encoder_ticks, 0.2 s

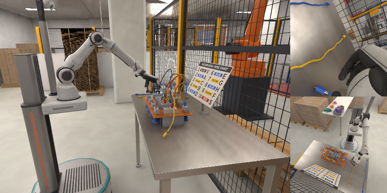R joints -12 38 92 124 -40 -110, 765 21 957, -2 -44 -90, 100 -7 1, 17, tips 24 40 155, 24 94 157, 9 62 105, -14 57 94, -30 55 84. Torso joints 588. Base. Camera 205 -1385 1368, 31 91 -28, 95 -32 -1
1909,2478,3098,3461,1598,793,17,24,40,155,24,94,157,9,62,105,-14,57,94,-30,55,84,588,0,0,2048

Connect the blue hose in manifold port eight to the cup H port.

1902,2500,3099,3422,1589,835,17,24,40,155,24,94,156,9,62,104,-14,58,93,-30,56,84,588,0,0,2048
